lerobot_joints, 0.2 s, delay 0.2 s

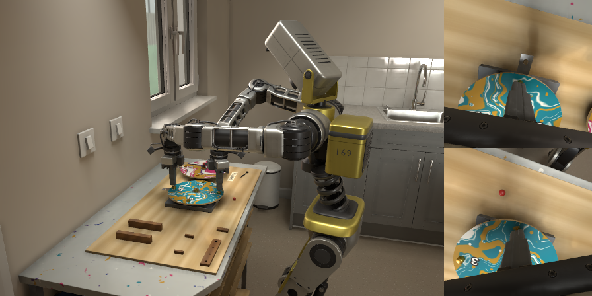R joints 103 2 -119 93 -76 62 41, 386 36 82, 0 -1 -100, -69 72 0, 0. L joints 87 11 -101 53 95 -79 -125, 569 86 82, 0 0 -100, 23 -97 0, 0. Torso joints 430. Base. Camera -228 1180 651, 45 -84 -30, -88 -47 1
{"right_j1.pos": 103.4, "right_j2.pos": 2.1, "right_j3.pos": -118.8, "right_j4.pos": 93.2, "right_j5.pos": -76.4, "right_j6.pos": 62.0, "right_j7.pos": 40.6, "right_grip.pos": 0, "left_j1.pos": 87.0, "left_j2.pos": 11.0, "left_j3.pos": -101.1, "left_j4.pos": 53.0, "left_j5.pos": 94.8, "left_j6.pos": -79.0, "left_j7.pos": -124.7, "left_grip.pos": 0, "t1.pos": 429.5, "forward.pos": 0.0, "left.pos": 0.0, "turn_left.pos": 0.0}

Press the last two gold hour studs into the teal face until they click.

{"right_j1.pos": 102.3, "right_j2.pos": 1.1, "right_j3.pos": -119.6, "right_j4.pos": 92.2, "right_j5.pos": -77.0, "right_j6.pos": 61.1, "right_j7.pos": 40.8, "right_grip.pos": 0, "left_j1.pos": 86.0, "left_j2.pos": 10.2, "left_j3.pos": -101.3, "left_j4.pos": 52.2, "left_j5.pos": 94.2, "left_j6.pos": -78.0, "left_j7.pos": -124.6, "left_grip.pos": 0, "t1.pos": 429.4, "forward.pos": 0.0, "left.pos": -0.1, "turn_left.pos": 0.0}
